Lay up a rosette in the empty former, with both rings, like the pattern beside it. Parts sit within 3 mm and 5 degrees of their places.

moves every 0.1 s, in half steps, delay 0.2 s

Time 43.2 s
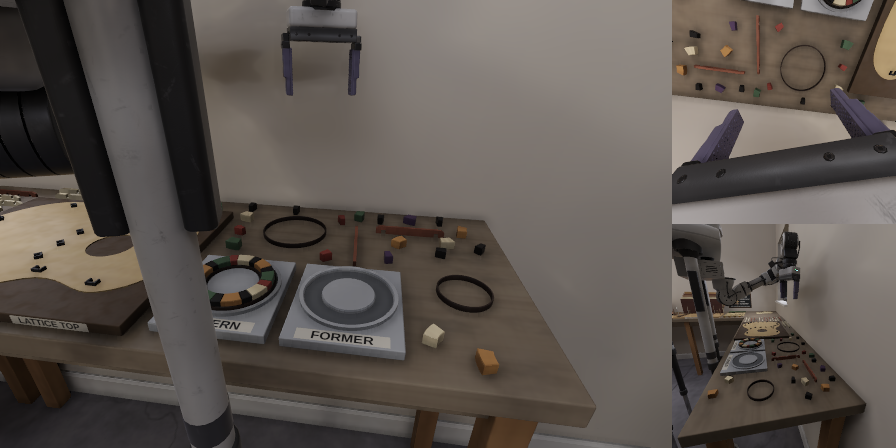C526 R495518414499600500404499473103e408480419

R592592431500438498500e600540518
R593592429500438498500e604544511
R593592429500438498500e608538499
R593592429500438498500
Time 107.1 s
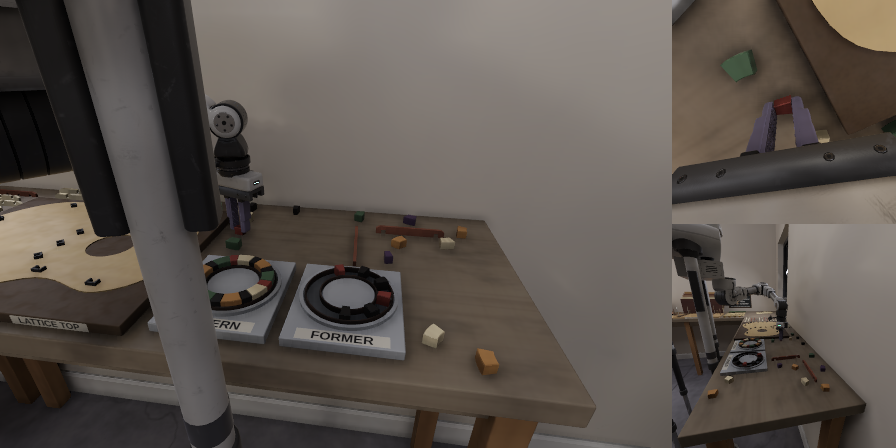C526 R449588420500600500411500546019e364502405

R540440469500478500500
R563458448500466500500
R581482430498454500500
R588496416498448500500
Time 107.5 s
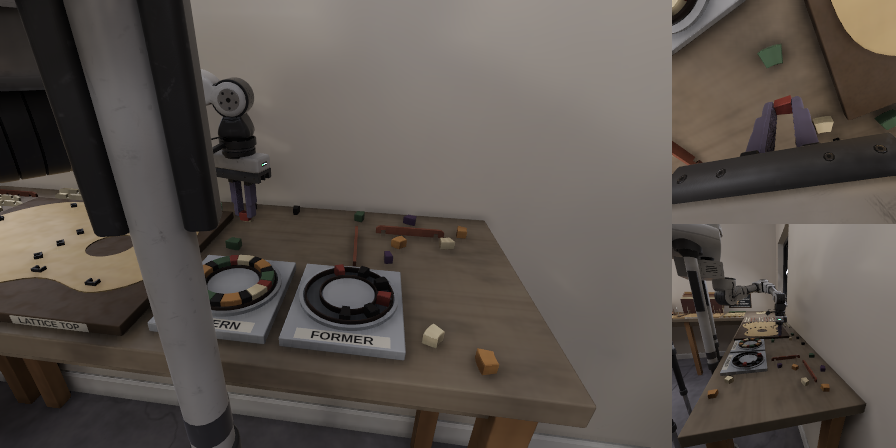C526 R455577415500600501406500535019e367496406

R587500408500446500500
R581500399500446498500
R576500394500446498500
R570500387498446498500
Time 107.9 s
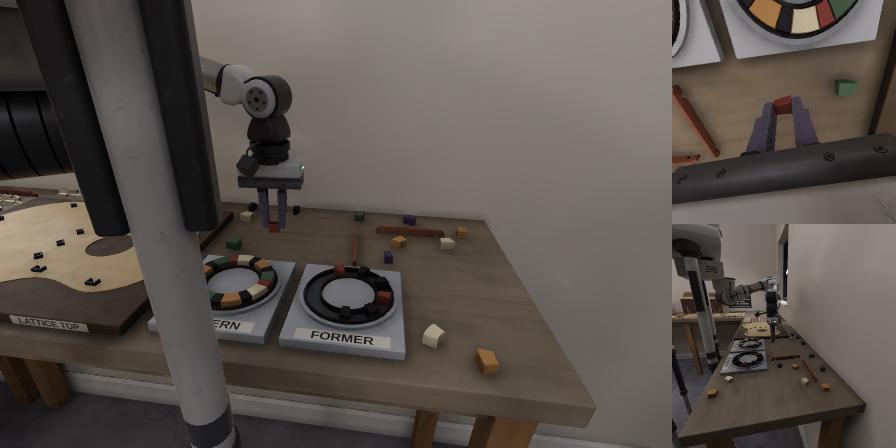C526 R474576397499600501400499498019e387492417

R565500384498446498500
R556500380498446498500
R548502381500448500500
R538510398500456500500
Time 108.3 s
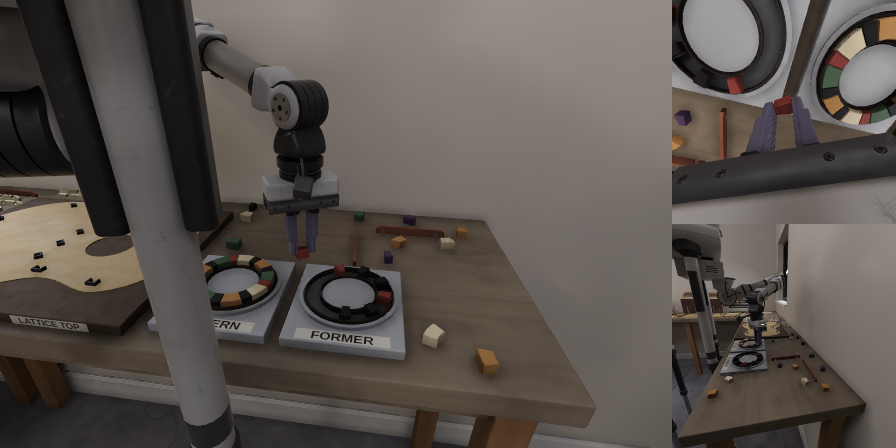C526 R488575373500600500408500460019e416490424

R527516423498466498500
R515522454498478498500
R506524480
R503516493500496500500
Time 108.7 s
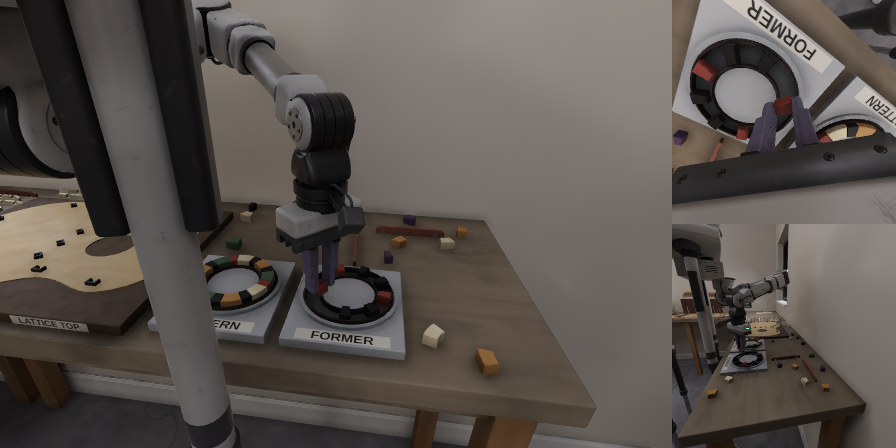C526 R495578353500600500424500435019e443489422

hold
hold
hold
R498502500
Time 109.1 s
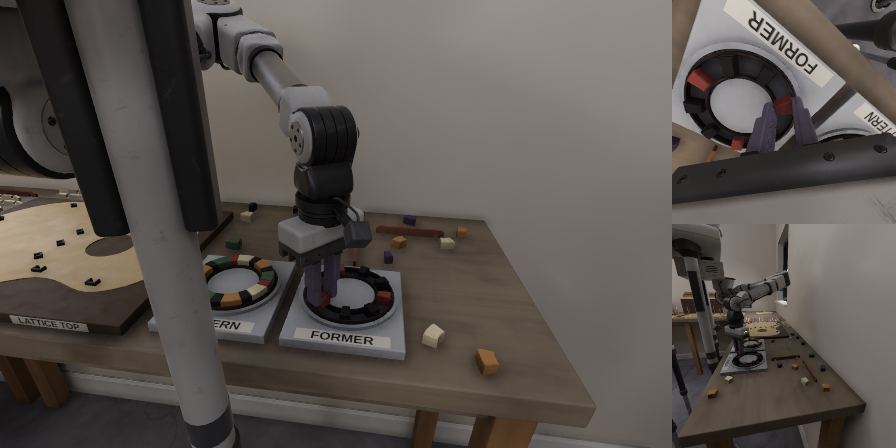C526 R496581352500600500426500433019e448491421

R496502501
R496502501
R498502500
R500504500
R500506500
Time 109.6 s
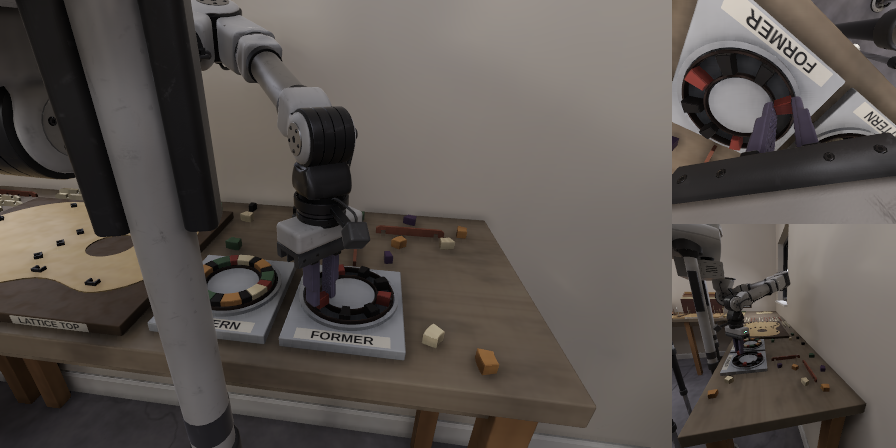C526 R495581352500600500426500433019e448491421

R500506500
R500508500500500498500
R500508500
R500508500
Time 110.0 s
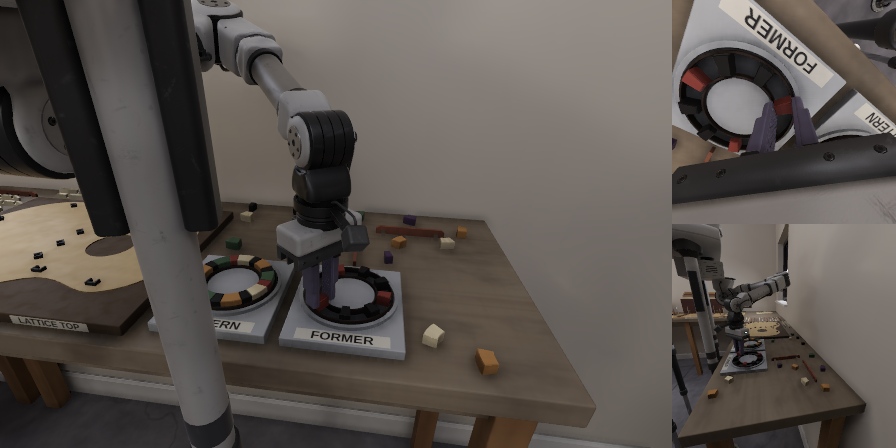C526 R495582352500600500426500433019e448492421

R500508500
R502506500
hold
R500502500
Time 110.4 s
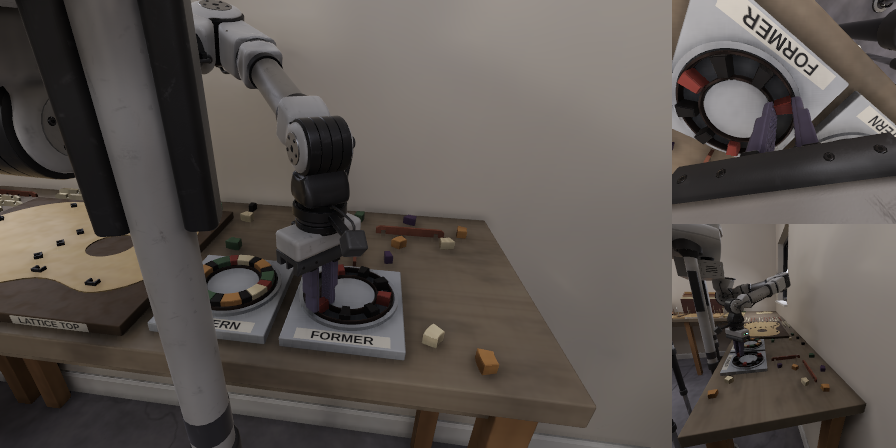C526 R495584352500600500426500433019e448493422

hold
hold
R500502500500500500510
hold
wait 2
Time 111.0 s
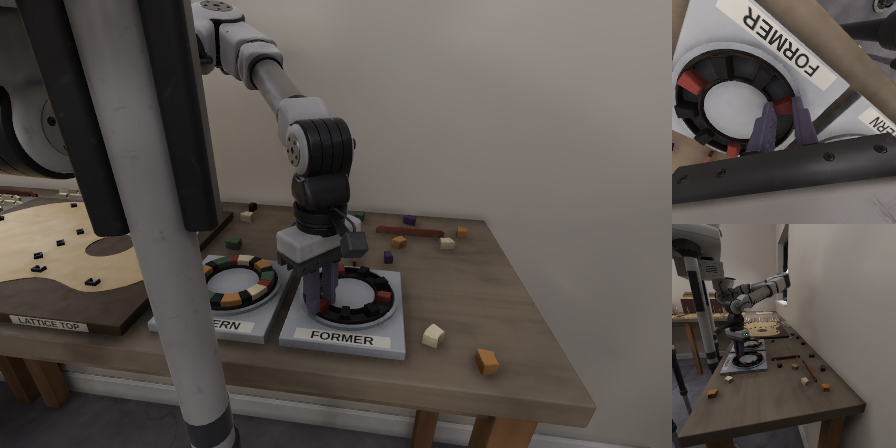C526 R496584352500600500426500433019e448493422

R500500500
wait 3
R499482504
R496466511500498500500
R487462534502494500500
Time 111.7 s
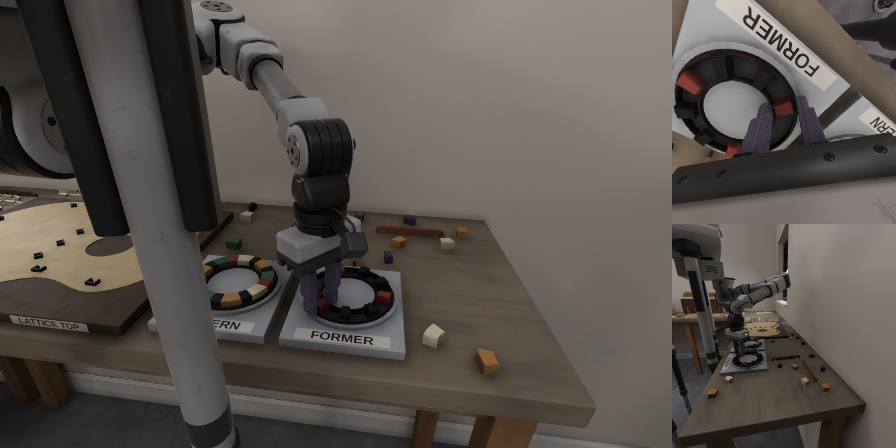C526 R496584352500600500426500433029e448493422

R478468560502490502500
R468480589502484502500e386514520
R460494611504480499500e365532518
R454500622506480499500e358520506
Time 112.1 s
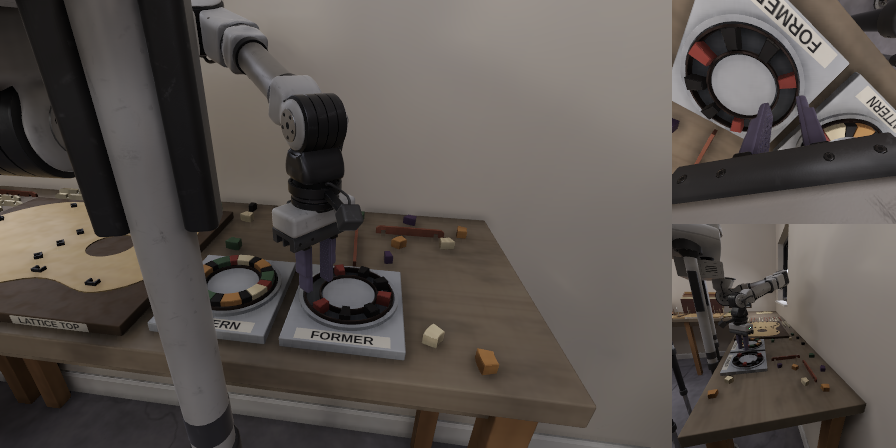C526 R493577359500600501429501430029e437488423

R452500623506480499500e366498487
R450500621506478499500
R448500621506478499500
R447500618506480499500
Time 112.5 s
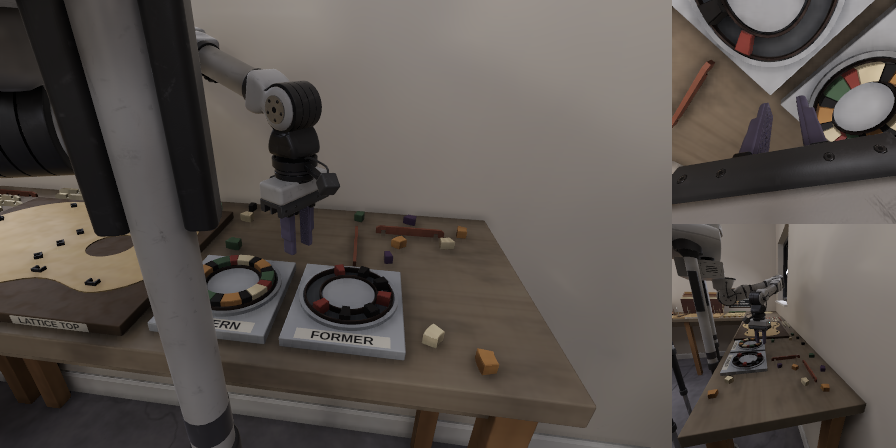C526 R484576383501600504440503420029e408492424

R447500616506480499500
R444500614506480499500
R444500614505480497500
R442500612505478497500
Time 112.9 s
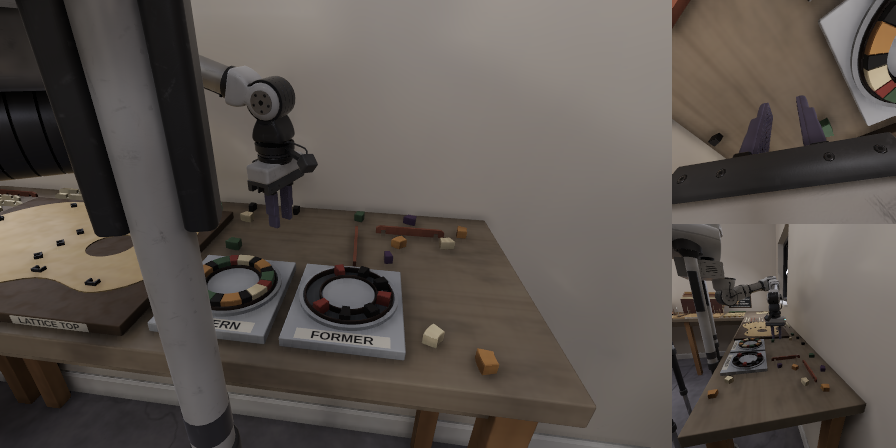C526 R472576408501600507453507412029e386492417

R441500609505478497500
R440500605505480497500
R443502598505482497500
R452514582506484499500
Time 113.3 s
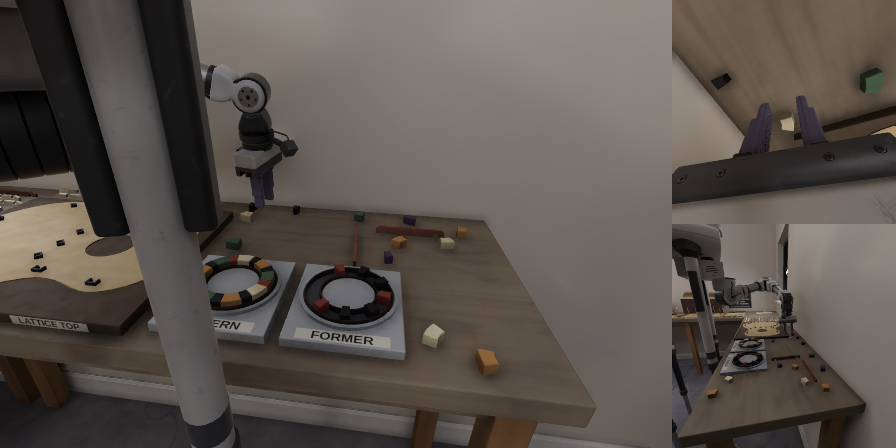C526 R460576432502599511468511406029e373493410

R464528561504486499500
R479532535
R491528514502496500500
R498516502
